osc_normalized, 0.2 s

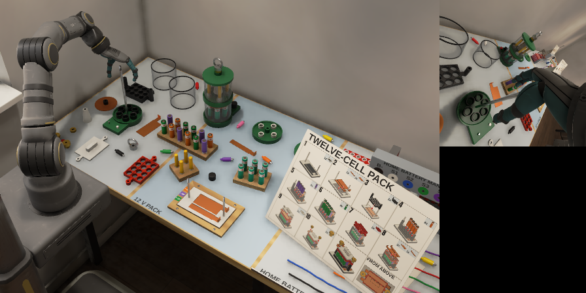R 520 152 1005, -6 -3 -100, 45 -90 0, 76, tips 13 -5 104, 18 84 105, 4 84 105. Base. Camera -459 -913 2029, 60 40 -69, 56 -83 0

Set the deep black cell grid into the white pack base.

[0.121, 0.026, -0.011, -0.013, 0.012, 0.227, -0.89, 0.000, 0.000, 0.000, 0.000, 0.000, 0.000, 0.000, 0.000, 0.000, 0.000, 0.000, 0.000]
